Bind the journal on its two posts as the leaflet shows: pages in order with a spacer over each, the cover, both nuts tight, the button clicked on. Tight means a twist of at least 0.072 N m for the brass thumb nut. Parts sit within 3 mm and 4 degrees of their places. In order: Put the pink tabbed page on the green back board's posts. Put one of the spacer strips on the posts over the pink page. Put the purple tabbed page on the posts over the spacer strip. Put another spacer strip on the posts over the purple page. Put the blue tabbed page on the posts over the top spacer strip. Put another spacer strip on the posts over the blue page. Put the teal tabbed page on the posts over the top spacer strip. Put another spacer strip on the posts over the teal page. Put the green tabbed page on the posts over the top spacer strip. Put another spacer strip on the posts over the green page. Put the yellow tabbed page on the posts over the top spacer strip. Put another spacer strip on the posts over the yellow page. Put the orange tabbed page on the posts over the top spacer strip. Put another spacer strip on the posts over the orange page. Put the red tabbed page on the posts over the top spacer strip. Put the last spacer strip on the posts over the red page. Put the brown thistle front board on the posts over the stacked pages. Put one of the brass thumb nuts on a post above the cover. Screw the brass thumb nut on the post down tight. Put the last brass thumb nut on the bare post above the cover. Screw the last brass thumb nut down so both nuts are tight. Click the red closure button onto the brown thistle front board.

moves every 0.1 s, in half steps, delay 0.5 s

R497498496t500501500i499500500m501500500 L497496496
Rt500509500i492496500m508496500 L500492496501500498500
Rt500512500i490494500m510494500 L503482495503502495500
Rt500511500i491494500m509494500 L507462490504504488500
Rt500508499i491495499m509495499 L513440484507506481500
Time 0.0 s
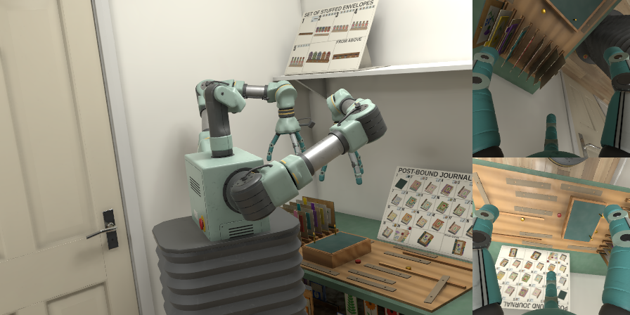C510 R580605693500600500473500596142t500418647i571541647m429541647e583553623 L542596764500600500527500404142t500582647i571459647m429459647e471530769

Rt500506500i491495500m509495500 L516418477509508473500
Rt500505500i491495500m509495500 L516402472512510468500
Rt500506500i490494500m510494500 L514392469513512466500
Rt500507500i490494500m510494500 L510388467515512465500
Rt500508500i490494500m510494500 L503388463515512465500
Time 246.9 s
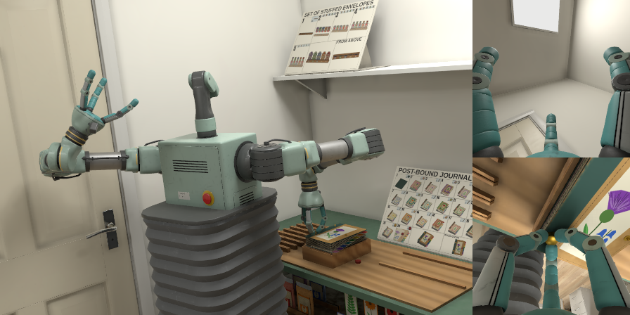C510 R554662739500600496551496414012t500486647i513507647m488507646e599581693 L411510642564425516576564492142t500582647i571459647m429459647e346567695

R499500497500624500500
R499498497500626500500
R499498497500626500500i483494491m513488491
R499498497500626500500
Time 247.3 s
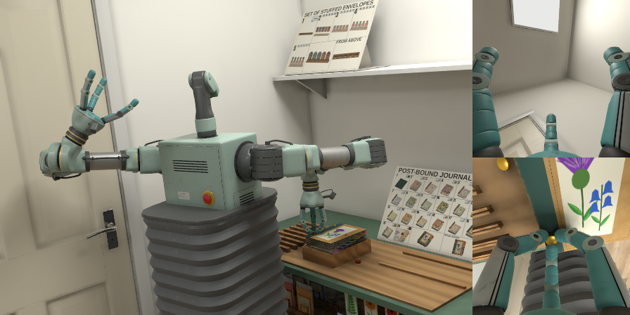C510 R554662739497600496477496403012t500487647i513507647m488508646e600588690 L412510642564425516576564492142t500582647i571459647m429459647e346567695

R499498497500626500500i481496491m512485491
R498498499500626500500
R498498499500626500500
R496498498500626500500t500512494i481497490m512486491
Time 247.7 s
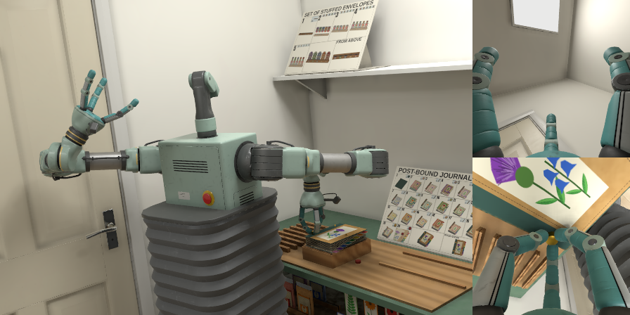C510 R554662739496600500417496445012t500487647i514506647m489509646e601596686 L412510641564425516576564492142t500582647i571459647m429459647e346567695

R498498499500618500500
R498498499500584500500
R500498500500546500500t500509496i487496494m510491494
R500496500500518500500t500503499i495499498m504497498
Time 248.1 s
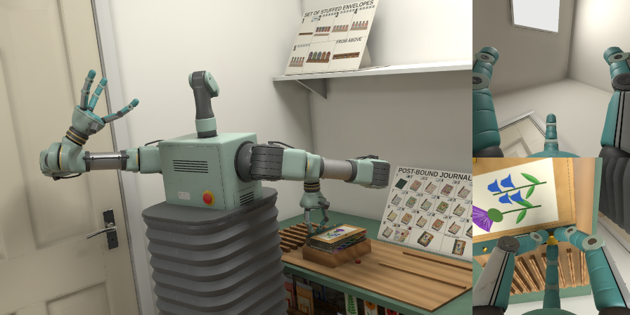C510 R555662739496600503402496519012t500487647i514505647m488508646e600603683 L412510641564425516576564492142t500582647i571459647m429459647e346567695

R500494500500508500500t500499500i501500500m500501500
Rt500498500i501501500m498501500
Rt500497500i502502500m497501500
Rt500496499i503502499m496502499
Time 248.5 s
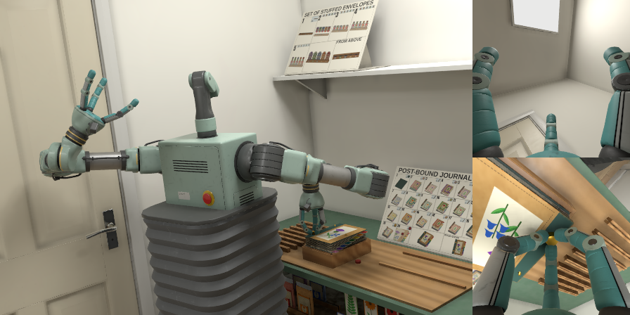C510 R554662739499600504437496577012t500487647i513506646m487507646e598610682 L412510641564425516576564492142t500582647i571459647m429459647e346567695

Rt500496500i503503500m497501500
Rt500497500i501502500
R499496497t500496500i502503500m497502500
R499482497t500496500i502503500m497502500
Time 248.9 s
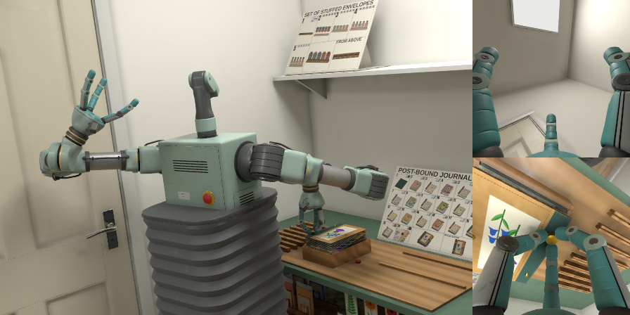C510 R554662739499600504443496582015t500485647i515506647m487509647e598611682 L412510641564425516576564492142t500582647i571459647m429459647e346567695

R502468501
R508466511501494498500
R517474524499488497500t500497500i503502500m496502500
R532488543498476495500t500488500i510506500m489506500
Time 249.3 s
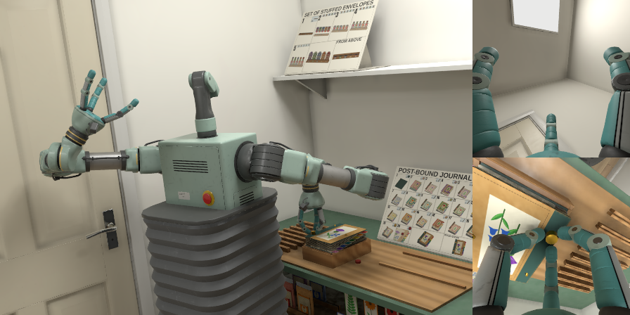C510 R554662739499600504444496583023t500481647i518509647m483510646e598611682 L412510641564425516576564492142t500582647i571459647m429459647e346567695

R546494564496464491500t500484500i514508500m485508500
R557498578495452488500i512507500
R563498588496442487500m493504500
R566498590496438487500
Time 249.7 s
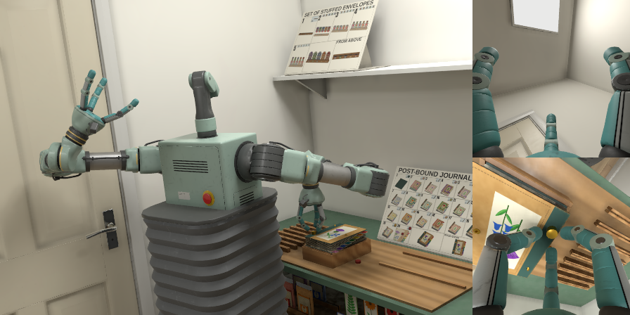C510 R555658740499600504443496582030t500477647i520511647m481512646e598608683 L412510641564425516576564492142t500582647i571459647m429459647e346567695

R566500590496438487500
R560506580496446487500
R549520567496454489500
R535544547498466490500
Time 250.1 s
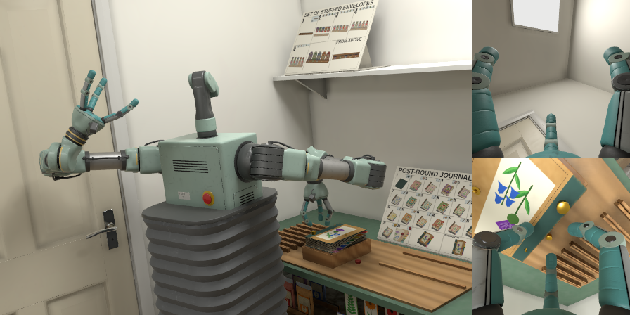C510 R562657750503600502428501570058t500462647i532518647m468518647e598602689 L412510641564425516576564492142t500582647i571459647m429459647e346567695

R521568529501478494500
R510584512502488496500
R505586503
R501568498
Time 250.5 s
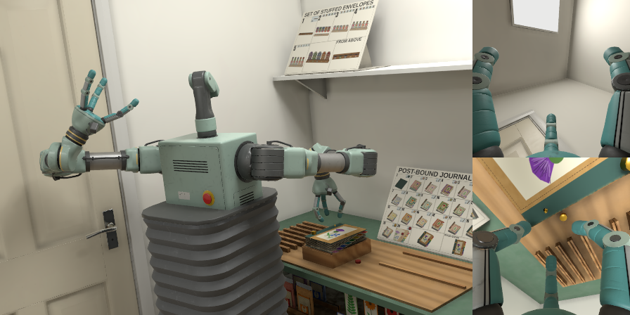C510 R574657766510600501408509539063t500460647i535520647m465520647e594595700 L412510642564425516576564492142t500582647i571459647m429459647e346567695

R499546497500500500500
R499522497
hold
hold
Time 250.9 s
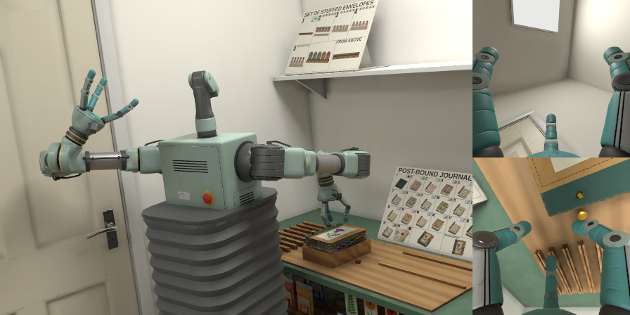C510 R579668772514599502404513523064t500460647i535520647m465520647e590599704 L411510642564425516576564492142t500582647i571459647m429459647e346567695

hold
R501506498
R500514500
R498522499
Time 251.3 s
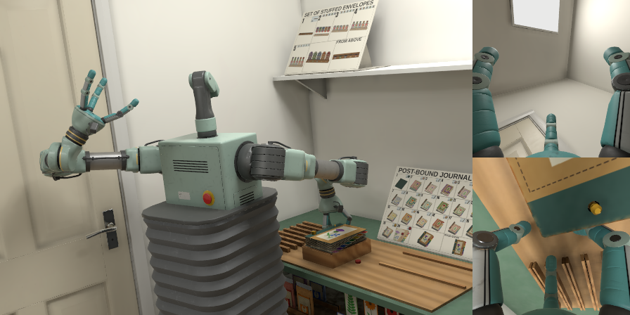C510 R579678773514599502403513523064t500460647i535520647m465520647e588606705 L412510642564425516576564492142t500582647i571459647m429459647e346567695

R498522499
R498518499
R498510499
R495504497
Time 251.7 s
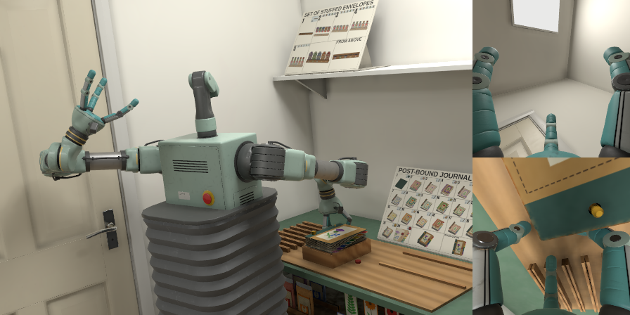C510 R579679772514599502403513523064t500460647i535520647m465520647e588606705 L412510642564425516576564492142t500582647i571459647m429459647e346567695

R490500497
R482498495
R476498494
R476498494
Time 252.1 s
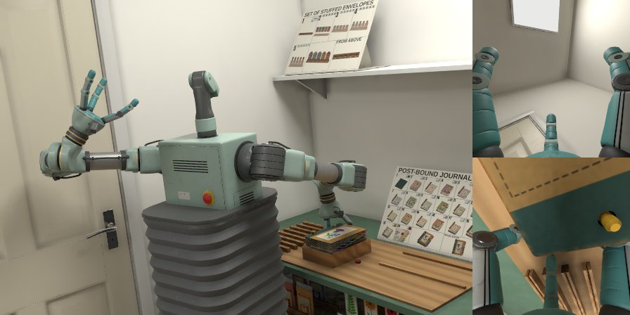C510 R579683773514599502403513523064t500460647i535520647m465520647e586609705 L412510642564425516576564492142t500582647i571459647m429459647e346567695

R479498496
R487498498i500501500
hold
hold
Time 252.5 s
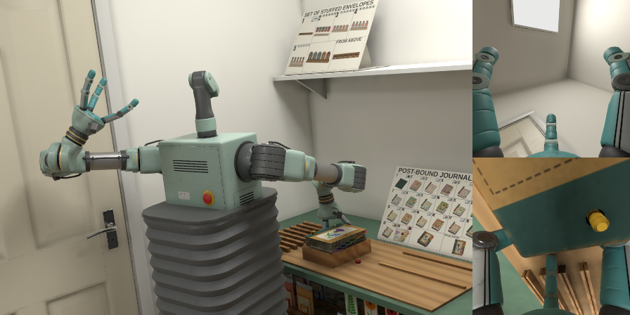C510 R577683772514599502403513523063t500460647i534519646m465520647e586609705 L412510642564425516576564492142t500582647i571459647m429459647e346567695

Ri501502500
hold
R499496497
R501484498i501502501
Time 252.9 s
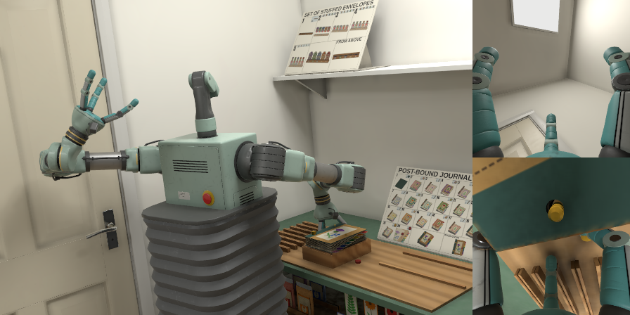C510 R574684772514599502403513523063t500460647i534519646m465520647e585610705 L411510642564425516576564492142t500582647i571459647m429459647e346567695

R504470497
R505448498500496500500i500499500
R504432497500490500500
R503404499496468500500
R501384498492444503500t500505500i496498500m504498500
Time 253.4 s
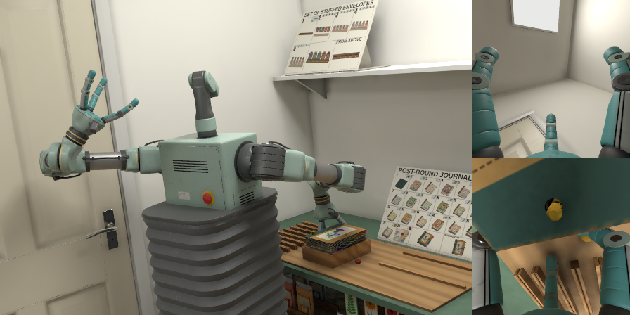C510 R574683772514599502403513523064t500460647i535520646m465520647e585610705 L412510642564425516576564492142t500582647i571459647m429459647e346567695

R501364498489414504500t500513500i490494500m510494500
R499362497487392504500t500513500i490494500m510494500
R494388495487376504500t500512500i489494500m510494500
R490426493486370506500i495498500m505497500
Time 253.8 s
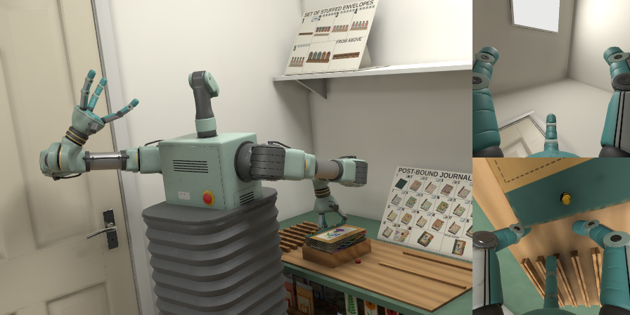C510 R575675772514599503403513519064t500460647i535520647m465520647e588605705 L412510642564425516576564492142t500582647i571459647m429459647e346567695

R484490487486368506500i495498500m505498500
R479540485488368505500t500503499i497498499m503498499
R472580481490368506500t500500499i497498500m502499500
R468596479493368505500t500499500m501499500
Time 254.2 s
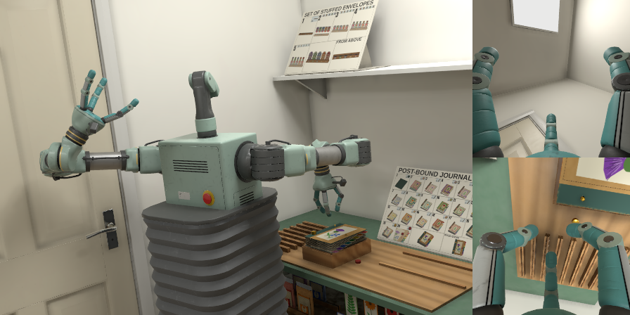C510 R575655772511599503404512476046t500471647i528516647m473516647e592588705 L412510642564425516576564492142t500582647i571459647m429459647e346567695

R465600480495370506500
R467598481496376507500
R472582484497394505500
R480566486500416504500
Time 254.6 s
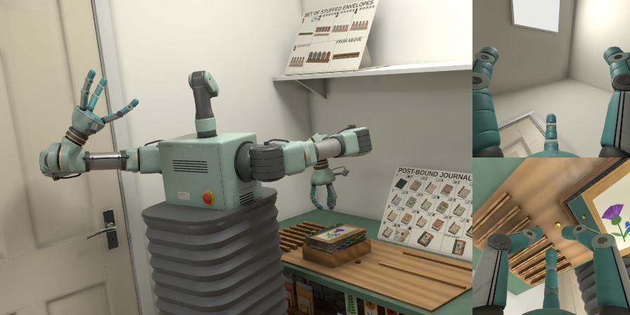C510 R572651770506600501459503409031t500478647i521512646m479512646e592579705 L412510642564425516576564492142t500582647i571459647m429459647e346567695

R488548489501446503500
R493536492501472503500
R497522496
R499508497500498500500
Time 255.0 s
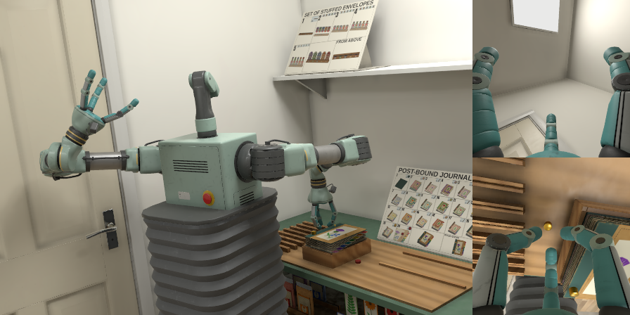C510 R566669767501600500535499406030t500477647i520511647m480511647e591587706 L412510642564425516576564492142t500582647i571459647m429459647e346567695

hold
hold
hold
R498506499
